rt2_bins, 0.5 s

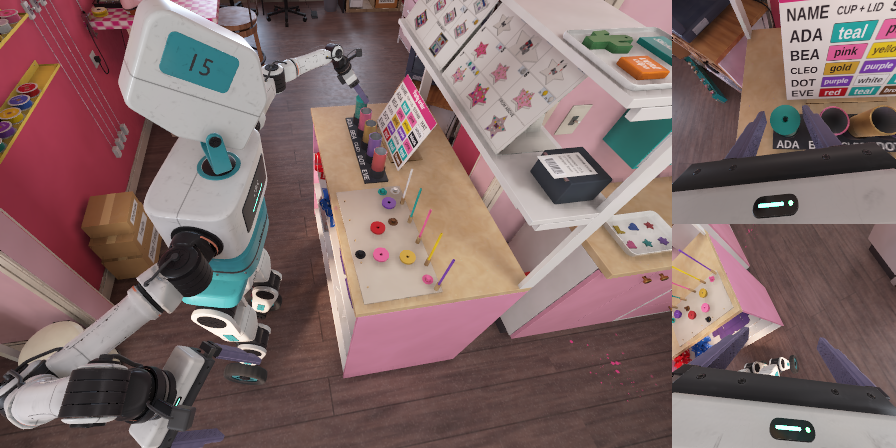R 211 -466 1191, 42 19 -89, -33 -88 -34, 128. L 415 834 1013, 53 22 -82, 38 -93 0, 68. Base. Camera 378 -573 1878, -2 61 -80, 100 9 4

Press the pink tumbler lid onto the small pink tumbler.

0 128 128 128 128 128 128 0 124 124 139 128 128 128 107 128 128 128
